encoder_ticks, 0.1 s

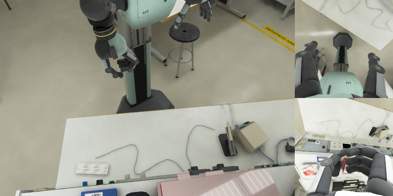R joints -12 140 24 99 -70 48 50, 504 -378 273, 15 9 -99, 18 98 11, 0, tips 0 -1 145, 23 11 109, 0 12 108, -23 11 109. L joints 152 9 -110 100 -70 59 -90, 412 -5 289, 0 0 -100, 0 -100 0, 126, tips 0 76 145, 23 -74 147, 0 -74 147, -23 -74 147. Torso joints 855. Camera 960 -546 774, -51 31 -80, 52 85 -1
1909,3638,2319,3173,1247,2591,2612,0,0,-1,145,23,11,109,0,12,108,-23,11,109,3778,2149,792,3182,1255,2716,1027,126,0,76,145,23,-74,147,0,-74,147,-23,-74,147,855

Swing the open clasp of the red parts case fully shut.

1851,3584,2386,3179,1307,2496,2754,0,0,0,145,23,11,109,0,11,108,-23,11,109,3779,2151,792,3183,1254,2716,1026,126,0,76,145,23,-74,147,0,-74,147,-23,-74,147,855
